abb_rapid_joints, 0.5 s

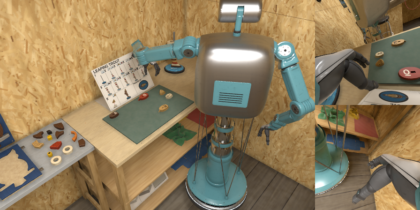R joints -31 28 -17 80 43 -19 -23, 100 -281 638, -28 3 -96, 91 34 -25, 96, tips 15 -12 123, 21 106 124, 4 106 125. L joints 16 71 -16 65 105 -105 -107, 279 538 987, -21 0 -98, 5 100 -1, 60, tips 15 -9 125, 21 -84 126, 4 -84 125. Torso joints 421. Base. Camera -1300 96 1950, 77 20 -61, 21 -98 -5
T_ROB_R: MoveAbsJ [-30.8,27.6,-17.4,79.6,42.9,-19.0,-23.3], vmax, fine, tool0;
T_ROB_R: g_MoveTo 96.0;
T_ROB_R: Set_thumb [15.1,-12.0,123.1];
T_ROB_R: Set_index [21.2,105.6,124.2];
T_ROB_R: Set_middle [4.1,106.2,125.3];
T_ROB_L: MoveAbsJ [16.3,71.4,-15.7,64.8,105.4,-104.6,-106.6], vmax, fine, tool0;
T_ROB_L: g_MoveTo 59.7;
T_ROB_L: Set_thumb [14.6,-9.2,124.7];
T_ROB_L: Set_index [21.0,-83.7,125.6];
T_ROB_L: Set_middle [3.9,-84.1,125.1];
Set_torso [420.8];
Set_base [0.0,0.0,0.0];

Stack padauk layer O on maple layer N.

T_ROB_R: Set_thumb [15.0,-11.9,123.1];
T_ROB_L: MoveAbsJ [-1.9,75.1,-16.9,72.1,102.0,-98.2,-130.9], vmax, fine, tool0;
T_ROB_L: Set_index [20.9,-83.9,125.6];
T_ROB_L: Set_middle [3.9,-84.3,125.2];
Set_base [0.0,0.1,0.0];
